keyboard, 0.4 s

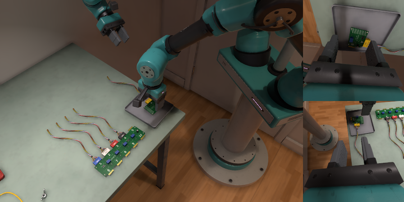R -121 585 795, 57 53 -63, -65 -18 -74, 34. L 3 714 579, 0 100 -1, -75 1 66, 63. Camera 799, 0 78 63, 100 0 0

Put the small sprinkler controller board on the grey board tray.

L> d25 r25 w2
